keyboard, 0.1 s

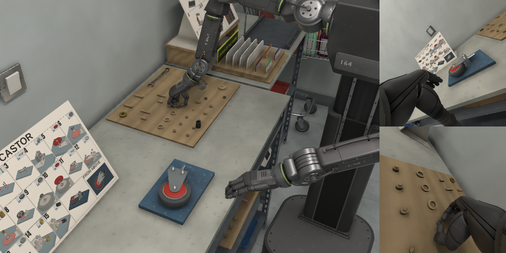R -48 927 1336, 0 100 0, -99 0 -12, 4, tips 15 26 90, 15 49 92, 5 37 57, -8 34 51, -18 34 46. L 152 821 761, -29 96 3, 95 29 -11, 81, tips 13 10 103, 18 -89 104, 3 -90 105, -11 -90 102, -24 -88 86. Base. Camera 938, 0 61 79, 100 0 0

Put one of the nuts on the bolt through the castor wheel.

R> d1 r2 w1 x3 ring 0 0 -1 little 0 0 -1
